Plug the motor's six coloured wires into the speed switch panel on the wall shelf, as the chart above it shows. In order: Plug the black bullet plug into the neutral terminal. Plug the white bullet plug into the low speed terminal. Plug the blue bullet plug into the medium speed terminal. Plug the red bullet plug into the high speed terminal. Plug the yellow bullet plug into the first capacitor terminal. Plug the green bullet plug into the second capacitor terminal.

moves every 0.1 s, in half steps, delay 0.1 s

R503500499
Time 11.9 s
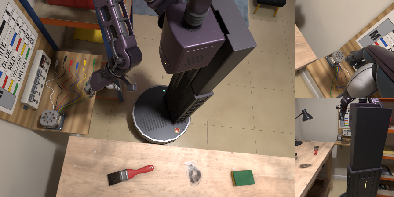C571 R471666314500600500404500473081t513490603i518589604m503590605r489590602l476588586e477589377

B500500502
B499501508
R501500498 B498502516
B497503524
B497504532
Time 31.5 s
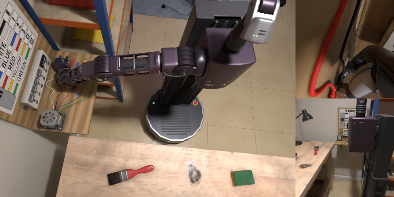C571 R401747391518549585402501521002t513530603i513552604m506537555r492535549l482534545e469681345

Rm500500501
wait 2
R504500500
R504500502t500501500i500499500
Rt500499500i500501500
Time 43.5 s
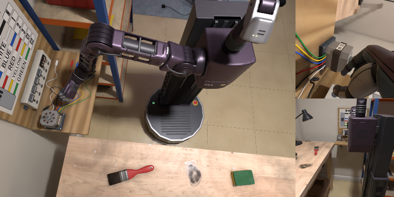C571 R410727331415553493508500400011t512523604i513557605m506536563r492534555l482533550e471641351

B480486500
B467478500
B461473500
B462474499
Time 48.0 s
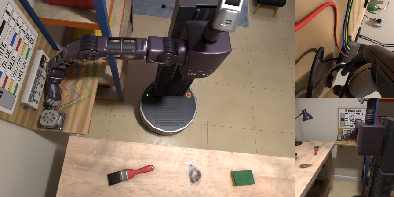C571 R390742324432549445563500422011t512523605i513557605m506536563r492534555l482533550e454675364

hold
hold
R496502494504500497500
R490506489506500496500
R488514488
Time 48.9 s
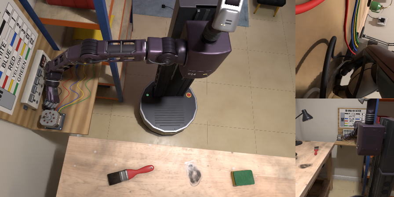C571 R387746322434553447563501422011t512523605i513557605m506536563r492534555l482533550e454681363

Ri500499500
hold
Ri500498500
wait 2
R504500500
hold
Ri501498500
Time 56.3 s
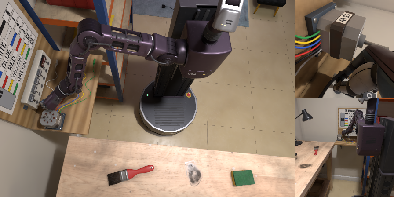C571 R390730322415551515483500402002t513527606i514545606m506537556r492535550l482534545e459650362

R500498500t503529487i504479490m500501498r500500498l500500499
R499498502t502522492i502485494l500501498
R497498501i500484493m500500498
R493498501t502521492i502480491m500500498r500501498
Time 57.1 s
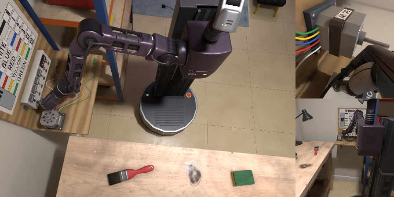C571 R389730322415551515483500401000t514530605i514547606m506538553r492536547l481535543e459650362

R480498504t503535481i507466480
R478500505
R476500504
R476500504t502534482i507466479
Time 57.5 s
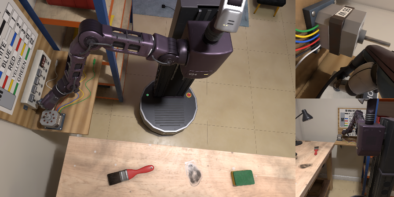C571 R388730322416552515483500401000t515530605i514546606m506538553r492536547l481535543e458651362

hold
hold
hold
hold
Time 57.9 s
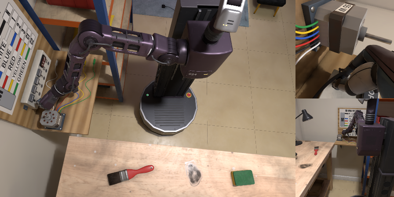C571 R387730322416551515483500401000t517529605i514545606m506538553r492536547l481535543e458652362

R494502504
R498502504
R504500502
R508500502
hold
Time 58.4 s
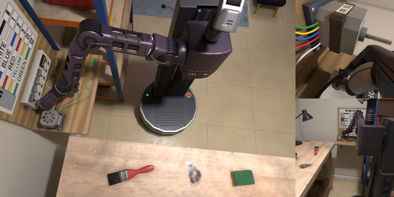C571 R387730322415551515483500402000t516529605i514545606m506538553r492536547l481535543e458651362

hold
R505500503
hold
hold
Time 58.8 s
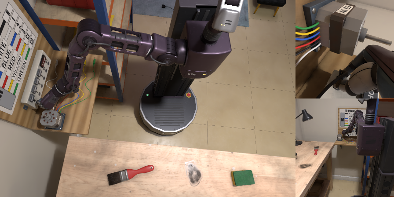C571 R387730322415551515483500402000t515529605i514546606m506538553r492536547l481535543e458651362

Rt501519493i503482492
R504500502t501500500i500499500
Rt500498500i499502500
R507498499t500496500i499503500
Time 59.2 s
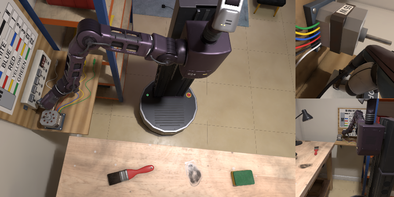C571 R387730323415551515483500402002t516528606i514548607m506538553r492536547l481535543e458651362

R516492499t499491499i499509498m500499502r500500501l500500501
R527484499t498492499i499511498m500500505r500499504l500500503
R546470502500506500500t498497499i499509497m500499504r500499503l500499503
R559462506501514498500t498501499i499503499m500500506r500499505l501498505e525446479
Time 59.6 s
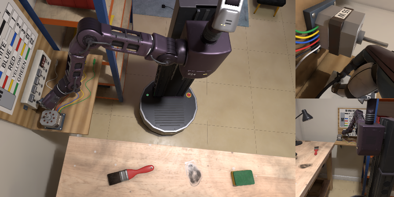C571 R390729323415551515482500402011t515521605i513553606m506537555r492536548l481535544e459649362

R557464520502534496500t499503500i500499501
R544474534503550495500m499500504r500501503l500500502
R530484545505560494500r500500502l500500501
R519490549505564494500l500500501
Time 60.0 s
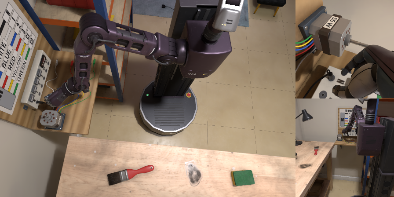C571 R400722327421552532463501407012t513522605i512557606m506537561r492535553l482533549e465638357

R515496552503564493500m500500501e518490442
R512502554503564493500r500499501
R508508559503564493500
R506514562503564493500
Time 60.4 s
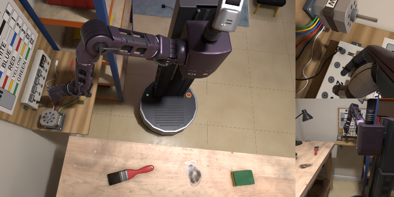C571 R404722340449555566424507435011t513523605i513556606m505536562r492534555l482533549e469635345

R505524569503562493500
R503530572504556495500
R504534566504538497500
R505532551501518498500
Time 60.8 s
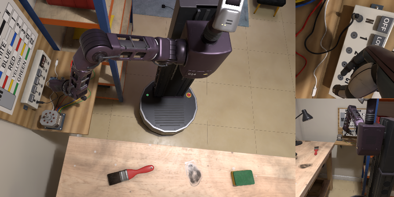C571 R406727354481554582405512471011t513523605i513556606m505536562r492534555l482533549e466641343

R504520529
hold
hold
R503498499
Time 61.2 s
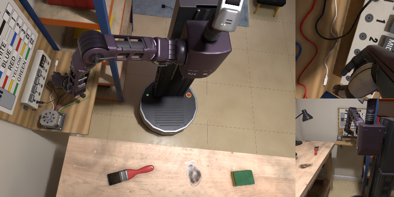C571 R406731359485554583404512475011t513523605i513556606m505536562r492534555l482533549e465643344

hold
R501504507t500489500i500511500
R500512520t500477500i500523500
R496520531t500468498i500530498e490518502
R494522535502500501500i500523498
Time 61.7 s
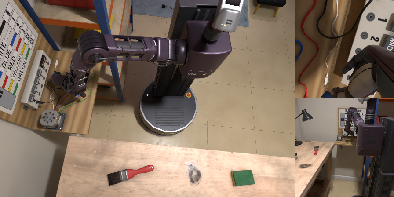C571 R406732362485554583404512475033t513509605i513571606m505537562r492534555l482533549e464645345

R494522535t500486498
R494522535
R493522534
R489520532
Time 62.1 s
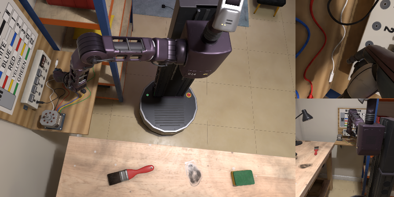C571 R405736368485554583404512475061t513489603i513589604m505537562r492534555l482533549e462648346

R483520527
R475518519
R474518512
R477520507
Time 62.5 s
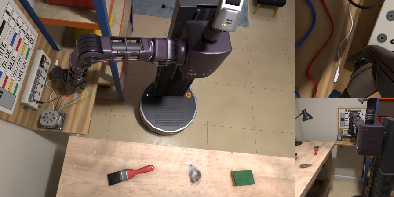C571 R400741374485554583404512475061t513489603i513589604m505537562r492534555l482533549e459654349

R486520502
R496518500
R504512500
R512506499
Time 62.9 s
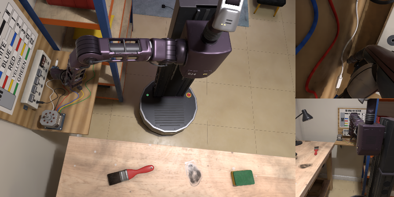C571 R397745375485554583404512475061t513489603i513589604m505537562r492534555l482533549e457658350

R521500499
R531498499
R539498501
R543498503500502500500
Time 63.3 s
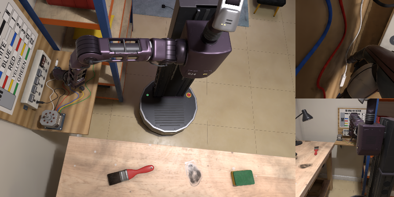C571 R401746375485554583404512475061t513489603i513589604m505537562r492534555l482533549e458657350

R546498502
R546498502
R544500501
R541500502
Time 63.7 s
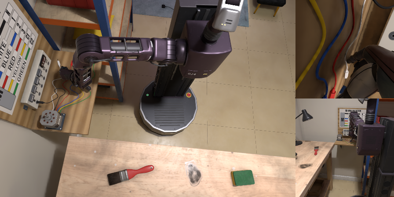C571 R409746375485554583404512475061t513489603i513589604m505537562r492534555l482533549e459654349

R532498502
R520492500
R504484502e507488490
R488472506
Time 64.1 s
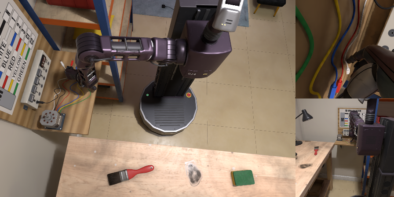C571 R415745375485554583404512475061t513489603i513589604m505537562r492534555l482533549e460652349

R475462510
R465458514
R468466511
R483482508
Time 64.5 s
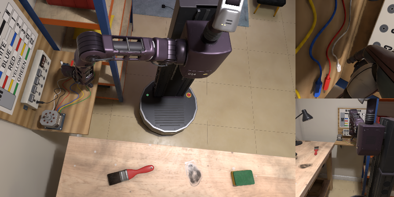C571 R411739377486554583404512475061t513489603i513589604m505537562r492534555l482533549e462647347

hold
hold
hold
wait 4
R494504504500490504500t500512501i500484501
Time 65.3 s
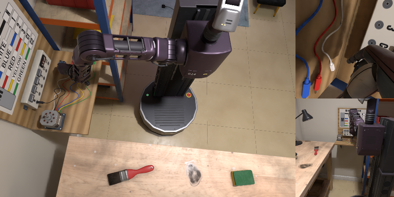C571 R408737378486554583404512475061t513489603i513589604m505537562r492534555l482533549e462646347

R485508508501480512500
R481510513500476513500t500514501i500486501
R479510512500476513500t500512500i500488500
R478510509499478511500t500513500i500487500
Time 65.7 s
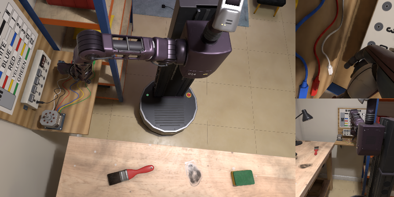C571 R405738380474552581406507466041t513501604i513573605m505537562r492534555l482533549e461649350

R479512508500482509500t500512500i500489500
R479514508501486507500t500510500i500492500
R481516507502490505500t500509500i500495500
R489510504500494504500t500503500i500498500
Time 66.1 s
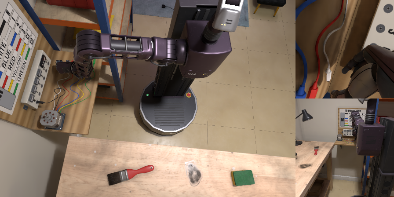C571 R399741382460550577412501453019t513517605i513559606m505537562r492534555l482533549e458654353

R497502501t501509498i502487497m500500499r500500499
Rt500504500i500497500m501500500r499500500
Rt500512497i501488497m500500499
Rt502526490i503478489m500500498r500500498l501500498
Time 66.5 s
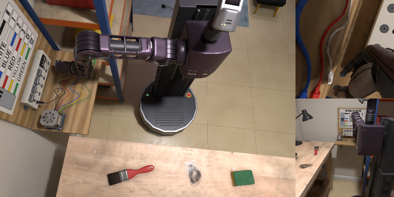C571 R398742382458549576413500451008t513524604i514552605m506536562r491534555l482533549e458655354

Rt499498501i499504501m499500500r500500501l501500501
Rt499491503m500500501
R501498498l500500501
hold
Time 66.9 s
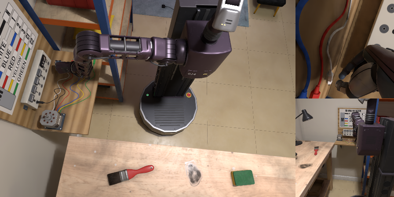C571 R398742382458549576413500451005t512526604i513552605m505536562r491534556l482533550e458655354

hold
hold
R500506500
R499514502501500498500
R499520502
